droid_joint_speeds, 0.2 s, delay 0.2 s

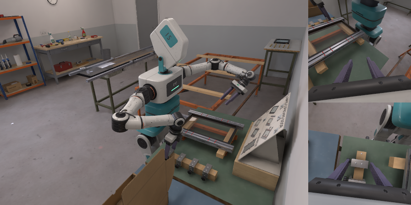R joints 98 75 -106 128 -84 90 -129, 291 -312 64, -21 0 -98, -1 100 0, 80. L joints 102 52 -110 70 -42 106 -104, 413 291 170, -51 -46 -73, -78 60 17, 56. Torso joints 376. Base. Camera 772 -1075 880, -53 71 -47, 81 58 -5

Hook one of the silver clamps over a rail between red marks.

[0.00, 0.00, -0.01, 0.00, 0.00, 0.00, 0.00, 0.57, 0.00, 0.00, 0.00, 0.00, 0.00, 0.00, 0.00, 0.56, 0.000, 0.000, 0.000, 0.00]
